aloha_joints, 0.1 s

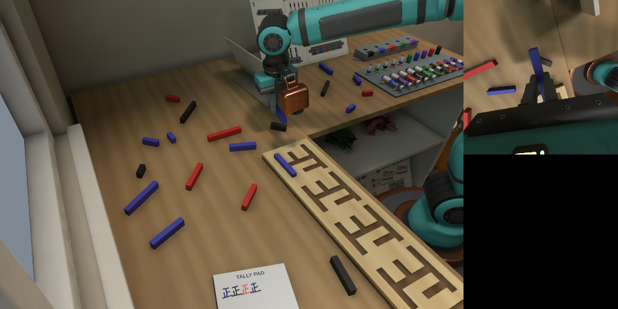R joints -30 1 106 -4 78 -119, 562 276 91, -5 -10 -99, -50 -86 12, 13. Base. Camera 92 987 644, 51 -56 -66, -74 -67 -1
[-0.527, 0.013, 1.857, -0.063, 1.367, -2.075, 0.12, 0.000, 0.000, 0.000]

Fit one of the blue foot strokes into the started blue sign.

[-0.605, -0.085, 1.971, -0.029, 1.315, -2.075, 0.00, 0.000, 0.000, 0.000]
